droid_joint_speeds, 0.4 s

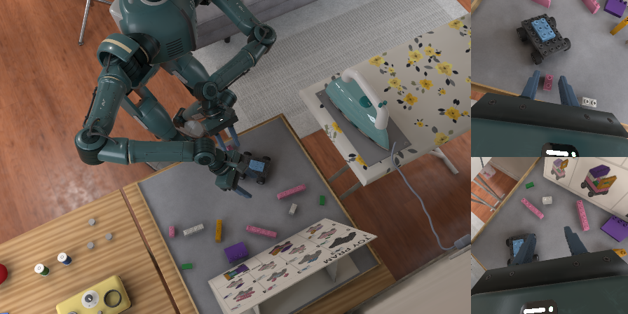R joints 116 68 -116 103 -96 48 23, 566 -325 128, 62 18 -76, 28 -96 0, 57. L joints 74 -11 -87 92 -148 85 75, 429 -205 49, 63 -30 -72, -43 -90 0, 38. Torso joints 239. Base. Camera 779 -800 1391, -21 38 -90, 86 51 1

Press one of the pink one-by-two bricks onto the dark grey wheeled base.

[0.00, 0.00, 0.00, 0.00, 0.00, 0.00, 0.00, 0.48, -0.03, 0.01, -0.03, -0.01, -0.03, -0.03, 0.01, 0.66, 0.000, 0.000, 0.000, 0.000]
